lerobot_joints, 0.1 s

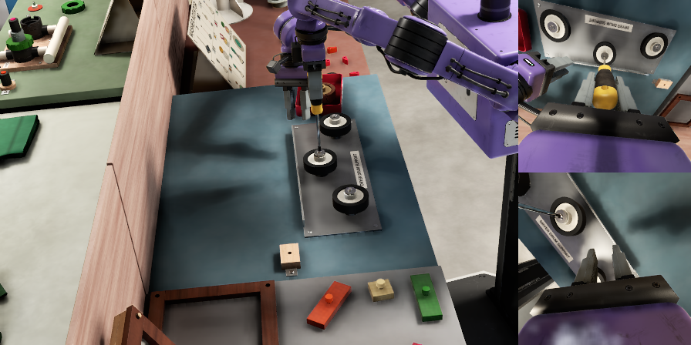R joints 138 71 36 124 90 69 -29, 431 -236 105, 10 33 -94, 79 -60 -13, 30. L joints 125 -2 76 80 96 100 -147, 417 -114 237, 1 0 -100, 22 98 0, 35. Torso joints 694. Base. Camera 819 1413 1123, -13 -81 -57, -97 23 -10
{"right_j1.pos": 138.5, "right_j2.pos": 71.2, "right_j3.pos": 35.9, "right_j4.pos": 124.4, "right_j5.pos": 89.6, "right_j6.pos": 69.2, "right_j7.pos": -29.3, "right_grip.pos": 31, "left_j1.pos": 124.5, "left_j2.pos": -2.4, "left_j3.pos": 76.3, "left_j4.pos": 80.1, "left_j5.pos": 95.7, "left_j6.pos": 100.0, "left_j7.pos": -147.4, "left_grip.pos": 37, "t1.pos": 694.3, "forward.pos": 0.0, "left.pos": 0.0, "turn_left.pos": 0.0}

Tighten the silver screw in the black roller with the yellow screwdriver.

{"right_j1.pos": 138.6, "right_j2.pos": 71.3, "right_j3.pos": 35.9, "right_j4.pos": 124.4, "right_j5.pos": 89.5, "right_j6.pos": 69.3, "right_j7.pos": -29.2, "right_grip.pos": 31, "left_j1.pos": 124.9, "left_j2.pos": -2.4, "left_j3.pos": 76.8, "left_j4.pos": 79.8, "left_j5.pos": 95.5, "left_j6.pos": 100.7, "left_j7.pos": -150.9, "left_grip.pos": 26, "t1.pos": 694.2, "forward.pos": 0.1, "left.pos": 0.0, "turn_left.pos": 0.0}
